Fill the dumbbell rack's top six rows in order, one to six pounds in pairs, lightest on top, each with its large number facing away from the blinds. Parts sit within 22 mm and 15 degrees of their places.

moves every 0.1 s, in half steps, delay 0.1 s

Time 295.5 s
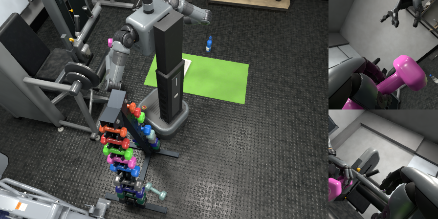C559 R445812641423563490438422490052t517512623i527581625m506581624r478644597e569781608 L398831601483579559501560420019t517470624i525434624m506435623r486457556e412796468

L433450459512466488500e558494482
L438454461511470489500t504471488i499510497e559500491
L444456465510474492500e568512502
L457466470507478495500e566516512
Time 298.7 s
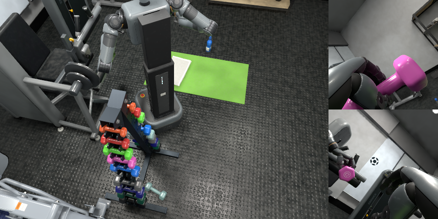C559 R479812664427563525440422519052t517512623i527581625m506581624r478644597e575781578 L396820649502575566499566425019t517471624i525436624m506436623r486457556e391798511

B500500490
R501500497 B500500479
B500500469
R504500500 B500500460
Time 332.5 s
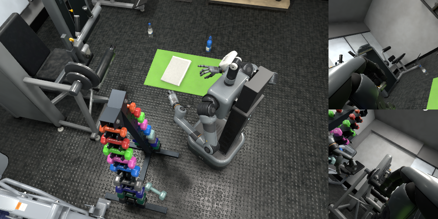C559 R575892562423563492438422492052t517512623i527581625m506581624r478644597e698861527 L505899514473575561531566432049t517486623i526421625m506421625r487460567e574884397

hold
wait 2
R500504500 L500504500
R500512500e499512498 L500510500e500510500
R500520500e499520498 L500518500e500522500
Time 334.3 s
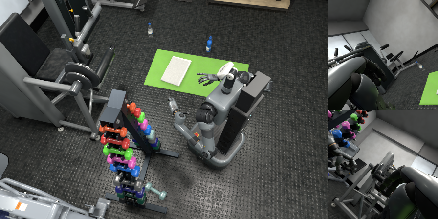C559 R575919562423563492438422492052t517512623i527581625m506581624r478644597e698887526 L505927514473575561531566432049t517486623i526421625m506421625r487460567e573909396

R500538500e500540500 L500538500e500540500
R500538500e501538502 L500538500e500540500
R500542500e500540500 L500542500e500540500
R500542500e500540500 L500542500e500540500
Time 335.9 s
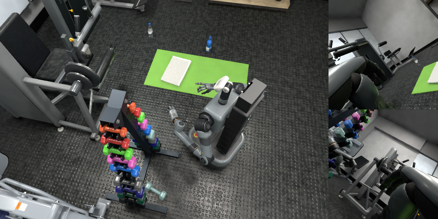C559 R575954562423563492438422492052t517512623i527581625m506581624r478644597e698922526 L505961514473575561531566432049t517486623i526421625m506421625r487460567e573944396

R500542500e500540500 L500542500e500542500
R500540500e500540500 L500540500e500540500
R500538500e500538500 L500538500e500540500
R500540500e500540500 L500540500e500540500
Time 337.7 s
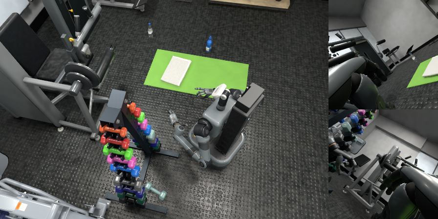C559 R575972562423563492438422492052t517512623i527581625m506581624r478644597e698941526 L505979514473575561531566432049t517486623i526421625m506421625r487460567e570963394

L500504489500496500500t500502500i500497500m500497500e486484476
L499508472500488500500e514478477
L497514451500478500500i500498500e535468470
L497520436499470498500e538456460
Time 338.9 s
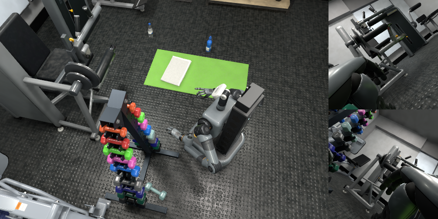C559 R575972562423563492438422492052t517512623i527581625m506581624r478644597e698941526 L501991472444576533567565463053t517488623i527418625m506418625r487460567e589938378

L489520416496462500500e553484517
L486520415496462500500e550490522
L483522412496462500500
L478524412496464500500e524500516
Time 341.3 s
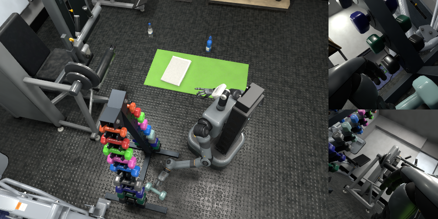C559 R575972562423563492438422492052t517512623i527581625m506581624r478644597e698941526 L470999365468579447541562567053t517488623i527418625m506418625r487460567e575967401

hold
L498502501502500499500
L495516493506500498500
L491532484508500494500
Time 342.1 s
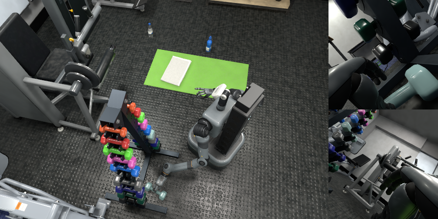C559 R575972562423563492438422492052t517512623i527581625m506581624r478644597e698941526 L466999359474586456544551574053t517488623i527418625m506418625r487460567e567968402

L488540481504500498500
L490538482
L491530484
L493524488
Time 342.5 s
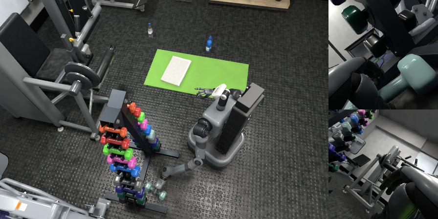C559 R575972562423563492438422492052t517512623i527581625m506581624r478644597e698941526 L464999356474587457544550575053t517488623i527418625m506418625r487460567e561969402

L495514493
hold
hold
hold
L502500499t500497500i500503500m500503500
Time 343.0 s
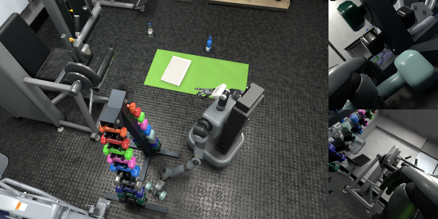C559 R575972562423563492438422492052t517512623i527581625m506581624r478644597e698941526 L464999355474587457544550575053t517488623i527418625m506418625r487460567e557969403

Lt500494500i500505500m500505500
L502500499m500505500
Lt500496500i500505500m500505500
Lt500496500i500505500m500505500
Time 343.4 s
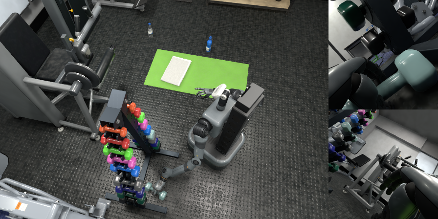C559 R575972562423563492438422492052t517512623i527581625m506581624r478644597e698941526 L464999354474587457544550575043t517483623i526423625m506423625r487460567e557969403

Li499505500m500505500
Lt500497500i499505500m500505500
Lt500497500i499506500m500505500
Lt500496500i499506500m500505500
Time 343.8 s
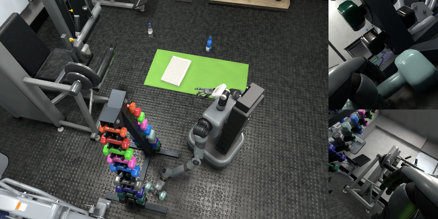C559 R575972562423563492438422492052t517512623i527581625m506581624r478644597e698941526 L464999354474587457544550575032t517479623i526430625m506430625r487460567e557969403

Lt500496500i499506500m500505500
Lt500496500i499506500m500505500
Lt500501500i499506500m500505500
Li499506500m500505500
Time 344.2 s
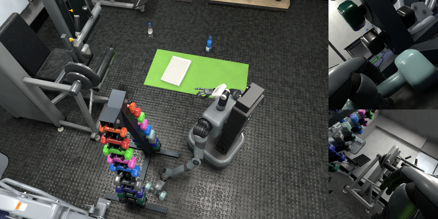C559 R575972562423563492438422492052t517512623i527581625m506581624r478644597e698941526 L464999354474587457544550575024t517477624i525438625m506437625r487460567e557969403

Li500501500m500505500
Lt500497500i500503499m500501500
Lt501486497i499507497m500504497r500500498
Lt502475493i499513495m500509495r500500497
Lt503469490i499517494m500513494r500500497
Lt503472491m500513494r500500497
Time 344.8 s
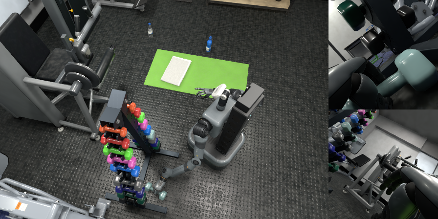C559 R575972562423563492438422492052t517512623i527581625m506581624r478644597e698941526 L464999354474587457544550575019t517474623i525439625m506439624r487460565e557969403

Lt503472491i499517494m500514494r500500497
L500494500r500500497
L500478500t503472490r500500497
L500456500498500501500
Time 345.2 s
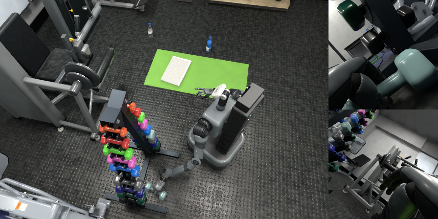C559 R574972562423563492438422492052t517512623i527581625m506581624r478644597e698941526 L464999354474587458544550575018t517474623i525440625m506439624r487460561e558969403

L498424501493500505500t503470490r500499497
L495390498487500510500
R503502501 L493372499483500511500e549478473
L497374499483500511500m500509495r500499499
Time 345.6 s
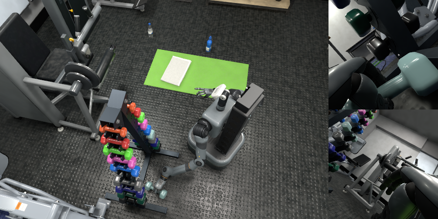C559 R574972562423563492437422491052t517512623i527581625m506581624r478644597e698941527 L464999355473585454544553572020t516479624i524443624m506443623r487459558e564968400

L502376499487506510500
L507378495490512508500
L512406488501520502500r500499499
L517440484510530498500
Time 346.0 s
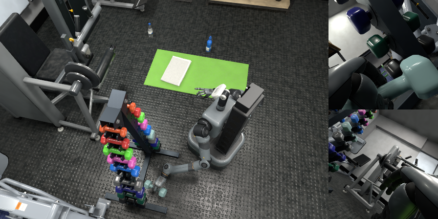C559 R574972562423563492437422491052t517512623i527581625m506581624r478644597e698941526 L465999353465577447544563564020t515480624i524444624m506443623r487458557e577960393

L521460483515534494500
L523462482517532493500e547432452
L527444487517532493500e541432457
L527450482517532493500e540442472
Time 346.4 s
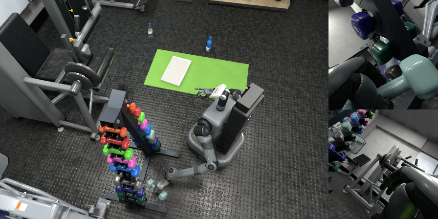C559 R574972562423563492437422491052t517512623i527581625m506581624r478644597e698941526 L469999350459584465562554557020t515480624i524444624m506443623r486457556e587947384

L526458478517532493500e532462489
L526468474516532491500e526472494
L528464473516534491500e520482496
L530460468514534492500e511492500
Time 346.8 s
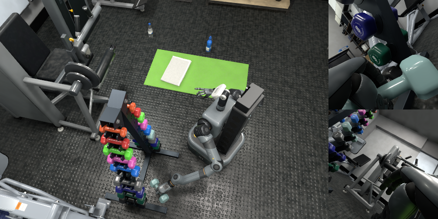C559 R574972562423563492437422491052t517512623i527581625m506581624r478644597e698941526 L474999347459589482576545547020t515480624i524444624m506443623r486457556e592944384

L532462467514532492500e504496498
L538470462514532488500e493492488
L540472460513532490500e487484479
L528460469512534493500e479476470
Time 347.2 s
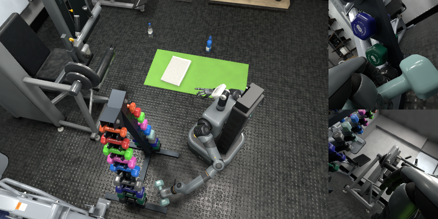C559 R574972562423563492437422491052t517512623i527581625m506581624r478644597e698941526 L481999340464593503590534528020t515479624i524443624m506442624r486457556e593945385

L530460472510534494500e477472466
L534460477508532494500e480472467
L534460492507534495500e486470471
L534456508505536496500e492470475
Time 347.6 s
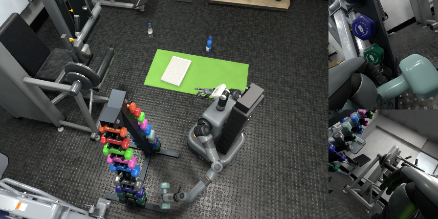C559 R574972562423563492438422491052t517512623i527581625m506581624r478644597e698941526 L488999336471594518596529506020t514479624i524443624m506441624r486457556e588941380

L538456523504536498500e504472483
L539454536503536501500e513482495
L538452549499536503500e520498507
L536452556497534503500e524510516
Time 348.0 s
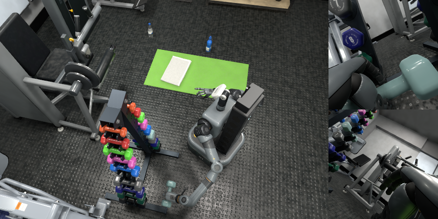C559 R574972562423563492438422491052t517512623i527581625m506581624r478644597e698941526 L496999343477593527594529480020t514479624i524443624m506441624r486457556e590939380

L540452564500536504500e526512522
L537452569500536506500e523516525
L535452579500536506500e525522533
L534452586499534509500e530516531
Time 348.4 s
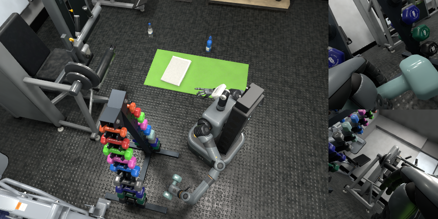C559 R574972562423563492438422491052t517512623i527581625m506581624r478644597e698941526 L504993358481593532584532456020t514479624i524443624m506441624r486457556e596944386

L530454592502532510500e535504527
L525456596504530509500e535498527
L520458600505526511500e532500530
L516460602506524510500e530502531
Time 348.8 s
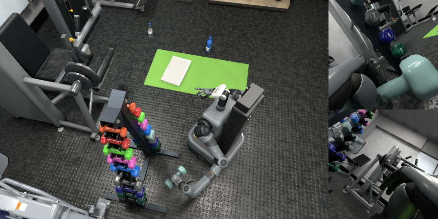C559 R574972562423563492438422491052t517512623i527581625m506581624r478644597e698941526 L509987378482591537569539439020t514479624i524443624m506441624r486457556e603946394

L515462604506522510500e528504532
L514464600507522512500e524504531
L512464601507522512500e520502528
L510464602508520510500e523486514
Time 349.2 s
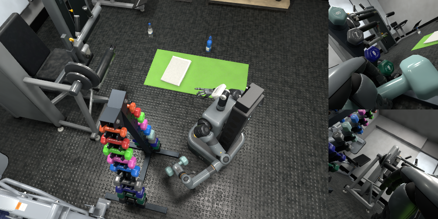C559 R574972562423563492438422492052t517512623i527581625m506581624r478644597e698941526 L512983397481588543556546431020t514479624i524443624m506442624r486457556e607948399

L508466603508520510500e522478502
L508468603510520509500e516478496
L504470604510520509500e508484492
L503472601510520509500e500496496
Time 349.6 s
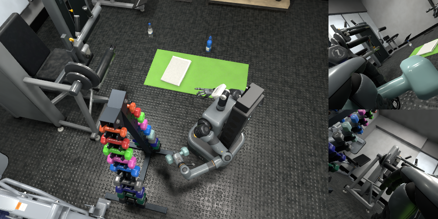C559 R574972562423563492438422492052t517512623i527581625m506581624r478644597e698941526 L514979423482583552539555426020t514479624i524443624m506442624r486457556e611945402

L499474602512518508500e490510502
L497474603513518505500
L497474603513520505500
L497476601514520507500
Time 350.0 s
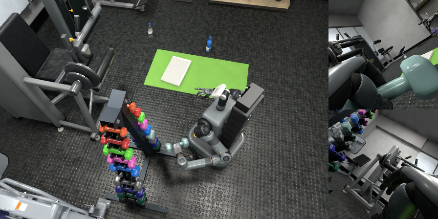C559 R574972562423563492438422492052t517512623i527581625m506581624r478644597e698941526 L514976446486577562525563427020t515479624i524443624m506442623r486457556e608949403

L497476603514518507500
L496476604511518506500e458524483
L495474602511518506500e440512456
L497476601513520505500e427510444
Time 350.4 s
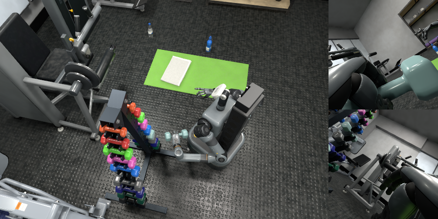C559 R574972562423563492438422492052t517512623i527581625m506581624r478644597e698941526 L513975469491571570512571430020t514480624i524444624m506443623r486457556e599955400

L497476592513518505500e425516460
L496478580510514504500e437526489
L498478562509510505500e453526507
L498480542504508505500e467520509
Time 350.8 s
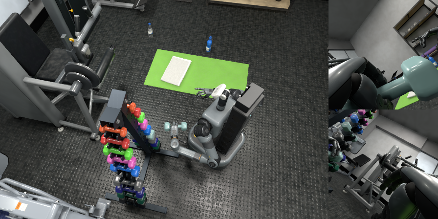C559 R574972562423563492438422492052t517512623i527581625m506581624r478644597e698941526 L513973489498564577501577436020t514481624i524445624m506444623r486457556e586960397

L500484520e482510503
L500484504500500500500e492500497
Le498496494
hold
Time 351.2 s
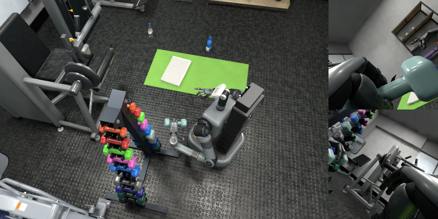C559 R574972562423563492438422492052t517512623i527581625m506581624r478644597e698941526 L513973493499562578498578438020t514481624i524445624m506444623r486457556e584962398

hold
hold
R500496500 L500480496
R500486500e500488500 L500470496e495480489
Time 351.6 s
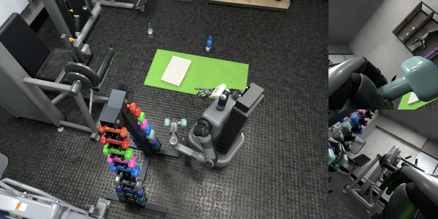C559 R574972562423563492438422492052t517512623i527581625m506581624r478644597e698941526 L512972493499562578498578438020t514482624i524445624m506444622r486457556e584962398

R502470499e500472500 L502456495e496464491
R502458499e500460500 L503444497e499454492
R502450499e503454501 L501436497e496452491
R502446499e503452501 L500432496e495452489
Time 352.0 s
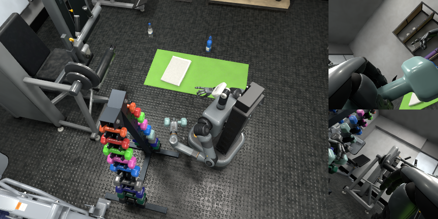C559 R574966562423563492438422492052t517512623i527581625m506581624r478644597e698936526 L513967493499562578498578438020t514482624i524445624m506444622r486457556e584956398

R502452499e501456502 L502436495e497454493
R500458500e500460500 L502442495e500456494
R500460500e500462500 L501446497e498456494
R502458499e499460498 L501444497497500499500e497454493
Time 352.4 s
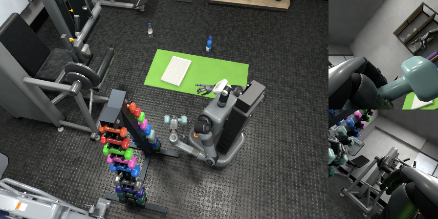C559 R574955562423563492437422492052t517512623i527581625m506581624r478644597e699924527 L512955493499562578498578438020t514482624i524445624m506444622r486457556e583945397

R502458499e500458500 L501444497e497454493
R502456499e500458500 L502442495e498454494
R500460500e500460500 L502446495498500501500e500456494
R502462499e500462500 L502448495e500456494
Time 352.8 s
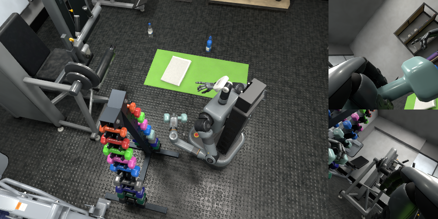C559 R574946562423563492438422492052t517512623i527581625m506581624r478644597e699915527 L513946493499563578499578437020t514482624i524445624m506444622r486457556e583936397

R502464499e499462498 L501452497e498456494
R502472499e497468497 L501460497e499458498
L500472496e501478502
Le499494498
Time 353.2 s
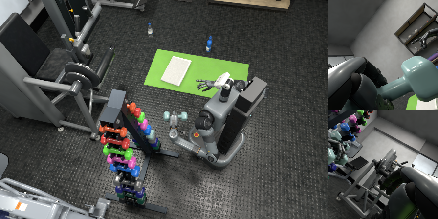C559 R574940562423563492438422492052t517512623i527581625m506581624r478644597e698909526 L512940493499563578498578437020t514482624i524445624m506444622r486457556e584930398

L502486495
hold
hold
hold
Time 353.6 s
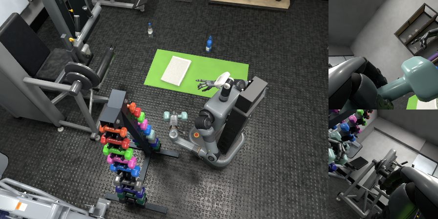C559 R574940562423563492438422492052t517512623i527581625m506581624r478644597e698909526 L512940493499563578498578437020t514482624i524445624m506444622r486457556e584930398

B499500497
B497500492
B495500485
B494500479
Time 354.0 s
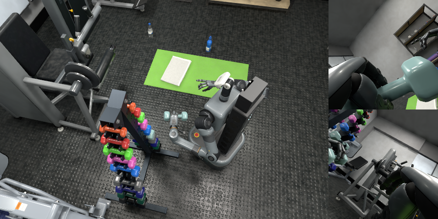C559 R577940562423563493437422493052t517512623i527581625m506581624r478644597e700909524 L514940494501563578497578437020t514482624i524445624m506444622r486457556e584930398

R503498501 L501484497 B492500473
B490500467
L503484497 B487500461
B486501456
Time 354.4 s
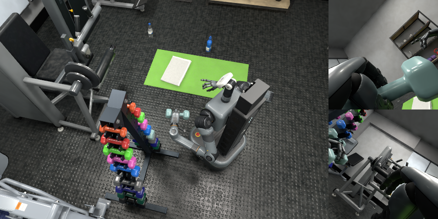C559 R589940561422563501437422499052t517512623i527581625m506581624r478644597e708909512 L520940500508563577491578438020t514482624i524445624m506444622r486457556e580930398

B484501452
R502498499 L501484497 B483501447
B481501442
B479501437
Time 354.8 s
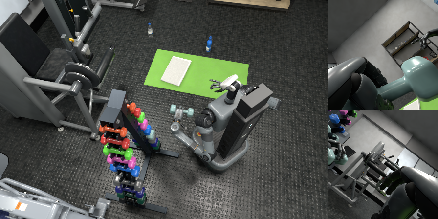C559 R606940559423563511437422507052t517512623i527581625m506581624r478644597e716909497 L529940507518563576483578440020t514482624i524445624m506444622r486457556e576930398

B478501433
B477502429
R502498499 B476502426
B475502425
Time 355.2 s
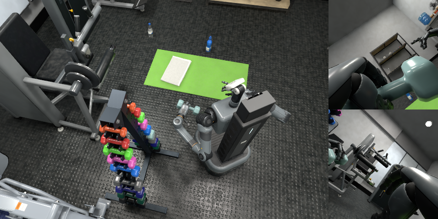C559 R635940549428563529441422522052t517512623i527581625m506581624r478644597e727909460 L548940517535563569469578445020t514482624i524445624m506444622r486457556e567930400

B474502422
B474502419
B473502417
B472502416
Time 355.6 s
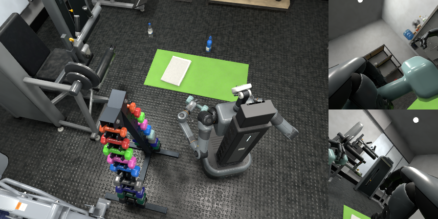C559 R660940532437563545448422535052t517512623i527581625m506581624r478644597e729908423 L568940522551563559457578454020t514482624i524445624m506444622r486457556e559930403

L498484496 B471503414
B472503413
R501500497 B472503415
B472503416
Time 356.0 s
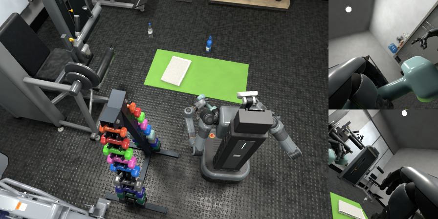C559 R683940507451563560459422548052t517512623i527581625m506581624r478644597e721908384 L592940521565563543447578467020t514482624i524445624m506444622r486457556e552930409

R501498497 B472503418
B473503418
B473503419
B474503422
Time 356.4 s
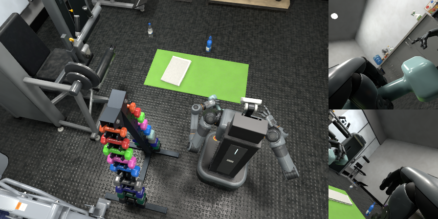C559 R698940478467563571472422556052t517512623i527581625m506581624r478644597e704908350 L613940515573563526440578481020t514482624i524445624m506444622r486457556e546930417

B475502424
B476502428
B477502431
B478502432
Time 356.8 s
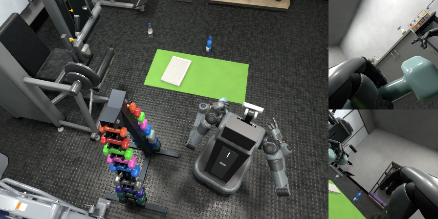C559 R705940450484563576485422561052t517512623i527581625m506581624r478644597e682908323 L630940505577563509437578495020t514482624i524445624m506444622r486457556e543930424

B480502437
B481502441
B482502446
B483502450
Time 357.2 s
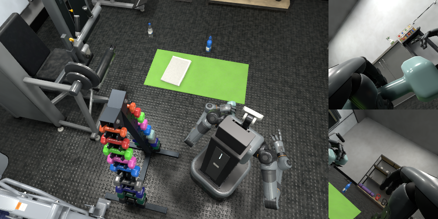C559 R706940429496563578495422563052t517512623i527581625m506581624r478644597e666908310 L641940495578563496437578505020t514482624i524445624m506444622r486457556e542930429

R500498500 B485502455
B488502461
R498500501 B490502466
L494486500 B491501472
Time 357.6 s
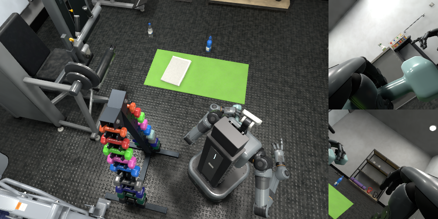C559 R704940411507563577504422563052t517512623i527581625m506581624r478644597e645909297 L649940485576563485439578514020t514482624i524445624m506444622r486457556e542930434

B493501477
B495501483
L496484500 B497501488
R500498500
